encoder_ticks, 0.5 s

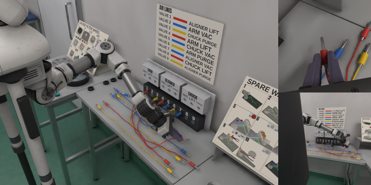R joints -7 100 112 113 139 48 -82, 655 -436 65, 45 -54 -71, -77 -63 0, 12. Torso joints 687. Camera -101 -963 917, 57 60 -55, 72 -69 -1
1963,3188,3318,3335,3624,2590,1120,12,687

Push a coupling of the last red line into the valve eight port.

1966,3164,3303,3309,3625,2768,972,0,688
